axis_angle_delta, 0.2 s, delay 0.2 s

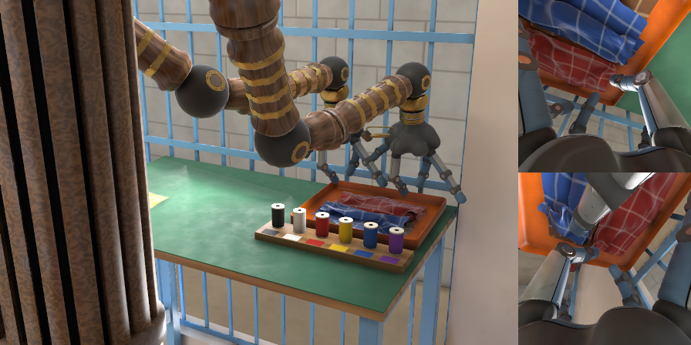R 761 -321 78, 17 0 -99, 91 -38 16, 34, tips 0 -27 179, 146 0 157, 0 26 179, -146 0 157. L 759 -132 80, 16 -5 -99, -91 38 -16, 34, tips 0 26 179, 146 0 158, 0 -27 179, -146 0 157. Base. Camera -651 -724 618, 81 49 -33, 51 -86 -2

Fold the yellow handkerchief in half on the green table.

right position: 0.0 0.0 2.0; rotation: 0.19 -0.98 0.00 1.8; gripper: 3.4; thumb: 0.0 0.1 0.0; index: 0.0 0.0 0.0; middle: 0.0 0.0 0.0; ring: 0.0 0.0 0.0
left position: 0.0 0.0 2.0; rotation: 0.40 -0.92 -0.01 2.3; gripper: 3.4; thumb: 0.0 0.0 0.0; index: 0.0 0.0 0.0; middle: 0.0 0.0 0.0; ring: 0.0 0.0 0.0
base: 0.0 0.0 0.0
